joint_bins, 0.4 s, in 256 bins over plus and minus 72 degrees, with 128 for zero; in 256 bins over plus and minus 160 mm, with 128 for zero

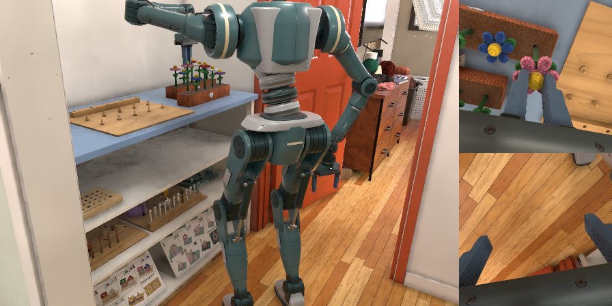R joints 1 48 -82 74 -164 27 -111, 106 -340 502, 0 0 -100, -1 100 0, 110. L joints 107 49 -101 104 -79 89 -89, 451 216 1059, 0 0 -100, -60 80 0, 17. Torso joints 432. Base. Camera -1227 674 1283, 87 -35 -36, -36 -93 1

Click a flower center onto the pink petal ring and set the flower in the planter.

128 128 128 128 128 128 128 255 127 128 125 129 126 124 128 0 127 128 128 128
